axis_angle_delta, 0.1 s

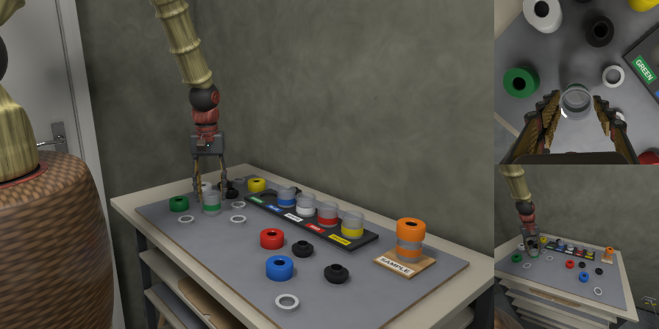R 566 167 921, 1 0 -100, 76 -65 1, 55. Base. Camera -14 -751 1360, 58 75 -31, 78 -62 -3

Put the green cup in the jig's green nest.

position: 1.1 -0.3 1.6; gripper: 5.2
base: 0.0 0.0 0.0
